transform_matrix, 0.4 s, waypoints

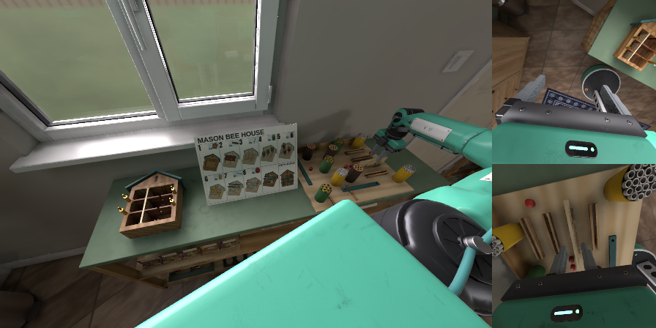R 315 -859 96, 0 0 -100, -96 27 0, 28. L 491 505 443, 0 0 -100, 0 -100 0, 110. Base. Head -28 48. Camera 122 -39 657, 59 -32 -74, -48 -88 0
right matrix: -0.274 -0.962 0.004 0.315 -0.962 0.274 -0.001 -0.859 0.000 -0.004 -1.000 0.096; gripper: 0.028
left matrix: 1.000 0.001 -0.002 0.491 0.001 -1.000 0.000 0.505 -0.002 0.000 -1.000 0.443; gripper: 0.110
base: 0.000 0.000 0.000
head: -0.497 0.835

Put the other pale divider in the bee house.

right matrix: -0.275 -0.962 0.004 0.316 -0.962 0.275 -0.001 -0.859 0.000 -0.004 -1.000 0.053
left matrix: 1.000 0.001 -0.001 0.491 0.001 -1.000 0.000 0.505 -0.001 0.000 -1.000 0.443
